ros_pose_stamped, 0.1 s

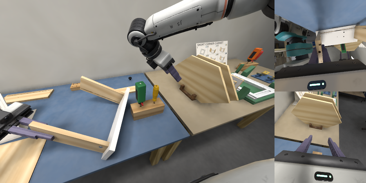R 481 -315 244, 4 -71 -70, -100 -6 0, 72. L 391 214 146, -35 -85 -39, 92 -39 1, 15. Base. Camera 151 -26 469, 73 -23 -64, -30 -95 0
right_pose: {position: {x: 0.4812, y: -0.3150, z: 0.2442}, orientation: {x: 0.672, y: -0.632, z: 0.280, w: 0.264}}
right_gripper: {position: 0.0717}
left_pose: {position: {x: 0.3905, y: 0.2139, z: 0.1462}, orientation: {x: 0.697, y: 0.460, z: -0.457, w: 0.307}}
left_gripper: {position: 0.0146}
base: {forward: 0.0000, left: 0.0000, turn_left: 0.000}

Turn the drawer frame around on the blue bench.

right_pose: {position: {x: 0.4814, y: -0.3151, z: 0.2447}, orientation: {x: 0.672, y: -0.632, z: 0.280, w: 0.264}}
left_pose: {position: {x: 0.3959, y: 0.2276, z: 0.1168}, orientation: {x: 0.712, y: 0.460, z: -0.437, w: 0.299}}
left_gripper: {position: 0.0001}
base: {forward: 0.0001, left: 0.0000, turn_left: 0.000}
